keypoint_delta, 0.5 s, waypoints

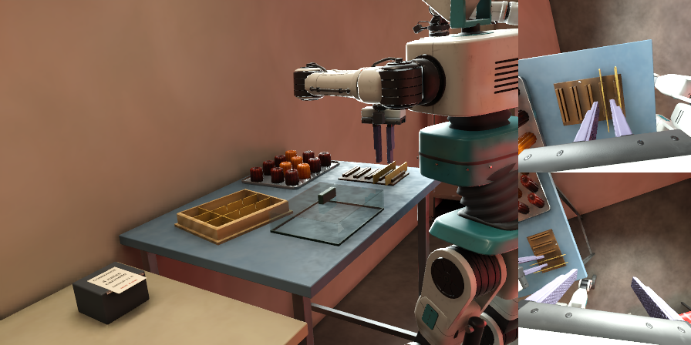R 588 251 1707, 0 100 0, 89 0 45, 128. L 360 442 1548, 0 100 0, 80 0 -60, 26. Base. Camera 508, -3 28 96, 99 10 0

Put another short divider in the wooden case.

R500501500 L500532499500501501500501501 B500500500
